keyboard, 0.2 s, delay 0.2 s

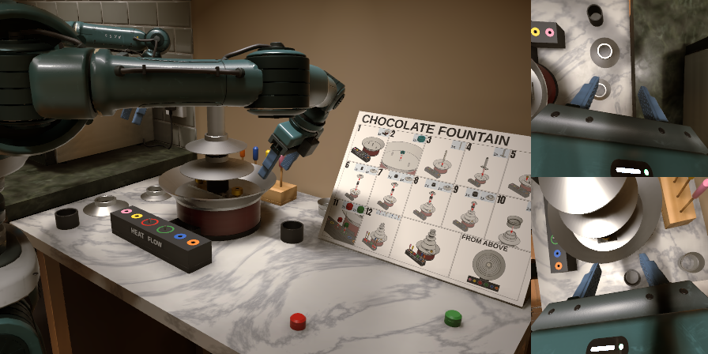R 24 325 1009, -43 84 34, 62 0 78, 68. L -350 276 1281, -34 90 -25, -59 0 81, 70. Base. Camera 487, 0 32 95, 100 -1 0

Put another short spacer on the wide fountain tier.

R> d16 f29 s7 k1 e2 l1
